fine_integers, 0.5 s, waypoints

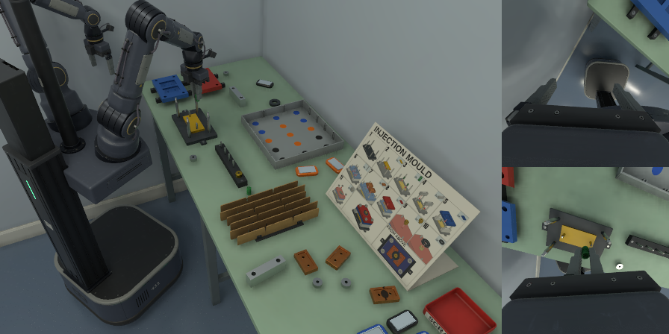R 408 -215 164, 1 0 -100, -11 -99 0, 15. L 330 260 160, 0 0 -100, 0 -100 0, 110. Base. Camera -581 -1229 1058, 59 45 -67, 60 -80 0
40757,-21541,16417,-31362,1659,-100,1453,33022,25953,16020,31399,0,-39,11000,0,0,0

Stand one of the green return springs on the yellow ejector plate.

37694,-22730,10173,-31385,1665,6,42,33075,25947,16007,31407,-1,-14,11000,0,7,0
